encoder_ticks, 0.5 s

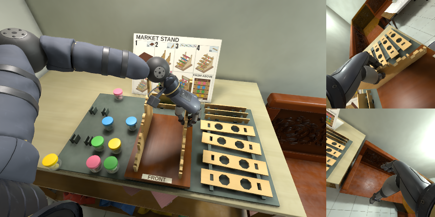R joints 39 118 -22 115 110 -63 14, 398 -457 1147, 0 0 -100, 100 0 0, 96, tips 15 -12 123, 21 106 124, 4 106 125, -13 107 122, -28 104 102. L joints 102 44 -113 106 -65 40 144, 490 90 926, 3 0 -100, -12 99 -1, 3, tips 15 -37 124, 20 -56 125, 5 -55 124, -12 -54 121, -27 -52 109. Torso joints 661. Base. Head 22 46. Camera 124 30 1374, 64 26 -72, 38 -93 0
2492,3386,1802,3353,3295,1336,2207,96,15,-12,123,21,106,124,4,106,125,-13,107,122,-28,104,102,3212,2548,759,3249,1312,2504,3681,3,15,-37,124,20,-56,125,5,-55,124,-12,-54,121,-27,-52,109,661,0,0,2048,2299,2571

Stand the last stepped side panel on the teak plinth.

2491,3386,1802,3352,3295,1336,2207,96,15,-12,123,21,106,124,4,106,125,-13,107,122,-28,104,102,3220,2549,750,3261,1293,2492,3696,2,15,-36,124,22,-56,125,4,-55,124,-12,-54,121,-27,-53,109,661,0,0,2048,2298,2571
